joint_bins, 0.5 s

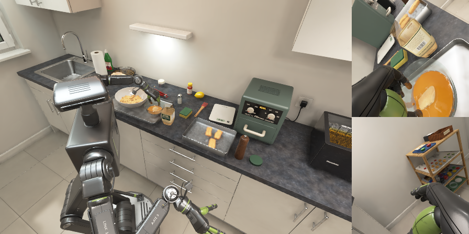R joints 10 61 -19 129 -7 -90 151, 487 -419 110, 90 -4 -43, -4 -100 0, 96, tips 15 -12 123, 21 106 124, 4 106 126, -13 107 121, -27 101 104. L joints 88 110 -92 112 104 -49 -43, 346 495 73, 13 16 -98, -82 57 -2, 30, tips 15 -16 124, 15 -77 125, 7 -44 74, -10 -40 66, -22 -39 60. Torso joints 436. Base. Camera 241 -697 911, 17 76 -63, 98 -21 1

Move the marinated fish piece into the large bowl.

127 127 128 127 126 129 128 255 128 128 128 128 128 128 128 128 128 128 128 128 128 128 128 129 134 101 144 99 154 154 80 128 128 128 128 128 128 128 128 128 128 128 128 128 128 128 130 128 128 128
